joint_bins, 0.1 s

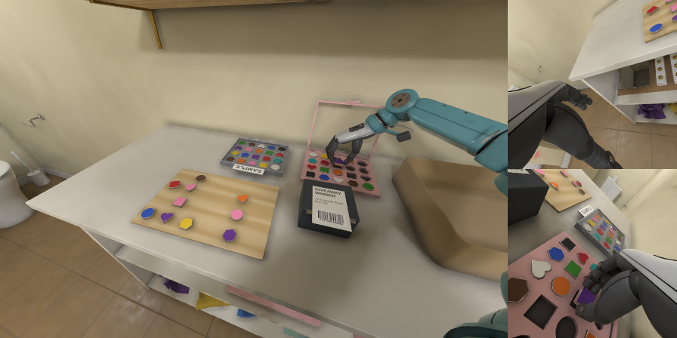R joints 105 79 -84 73 120 -72 -57, 537 -505 40, 1 1 -100, 69 72 2, 25, tips 15 26 125, 24 66 125, 6 66 125. L joints 54 112 -31 141 81 -54 48, 418 363 84, 0 0 -100, -100 0 0, 96, tips 15 12 123, 21 -106 124, 4 -106 125. Torso joints 157. Base. Head -24 38. Camera 217 -35 380, 72 -32 -62, -41 -91 0

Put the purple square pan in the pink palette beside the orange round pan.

128 128 128 128 128 128 128 28 128 128 128 128 128 128 128 128 128 128 128 128 128 128 128 128 255 128 128 128 128 128 128 128 128 128 128 128 128 128 128 128
